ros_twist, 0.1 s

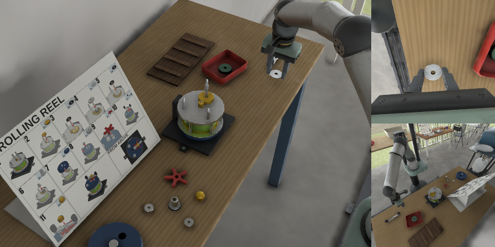R 513 -360 53, 0 0 -100, 100 -1 0, 40. Camera 195 784 1056, 34 -59 -74, -87 -50 1

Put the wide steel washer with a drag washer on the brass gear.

twist: {linear: {x: 0.035, y: 0.077, z: 0.071}, angular: {x: 0.00, y: 0.00, z: 0.00}}
gripper: {position: 0.030}
